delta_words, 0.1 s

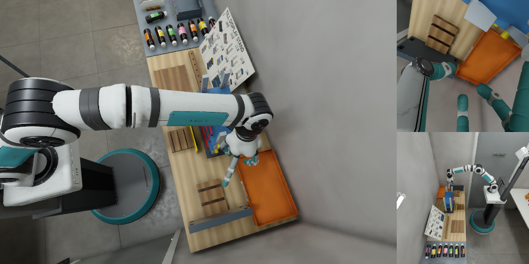R 160 649 130, 7 98 -21, 98 -11 -16, 45, tips 0 -31 147, 113 -36 129, 18 25 146, -18 25 147, -113 -36 129. Base. Camera 1026, 3 95 31, 100 -3 0

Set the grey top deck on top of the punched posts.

R left 4 down 37 near 46 cw 9 tipleft 2 close 1t500500500i500500500m500500500r500499500l501500501 B500500500
